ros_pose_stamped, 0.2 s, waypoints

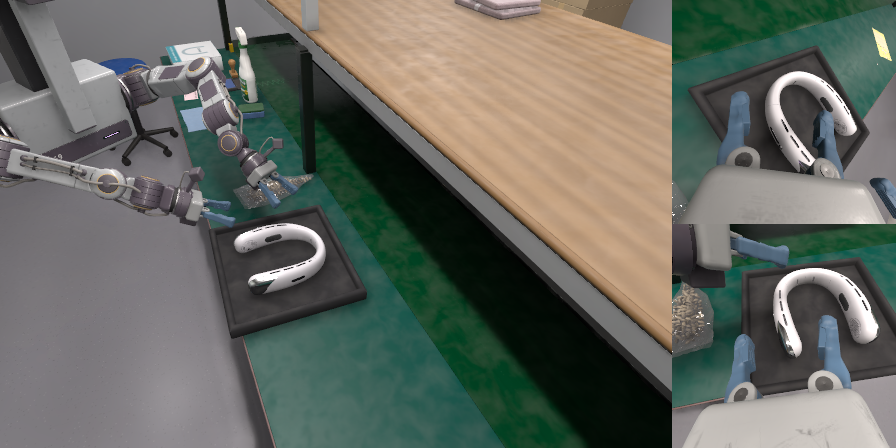R 590 52 131, 56 67 -49, 82 -54 20, 72. L 652 182 132, 83 6 -56, 21 -96 21, 72. Base. Camera 1240 -387 757, -45 60 -66, 80 60 0
right_pose: {position: {x: 0.5901, y: 0.0517, z: 0.1309}, orientation: {x: -0.733, y: -0.454, z: -0.482, w: 0.159}}
right_gripper: {position: 0.0719}
left_pose: {position: {x: 0.6518, y: 0.1820, z: 0.1323}, orientation: {x: 0.871, y: 0.143, z: 0.469, w: 0.041}}
left_gripper: {position: 0.0720}
base: {forward: 0.0000, left: 0.0000, turn_left: 0.000}

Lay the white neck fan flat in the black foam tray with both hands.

right_pose: {position: {x: 0.5851, y: 0.0464, z: 0.1429}, orientation: {x: -0.733, y: -0.454, z: -0.481, w: 0.160}}
right_gripper: {position: 0.0720}
left_pose: {position: {x: 0.6448, y: 0.1818, z: 0.1432}, orientation: {x: 0.873, y: 0.143, z: 0.465, w: 0.041}}
base: {forward: 0.0002, left: 0.0000, turn_left: 0.000}
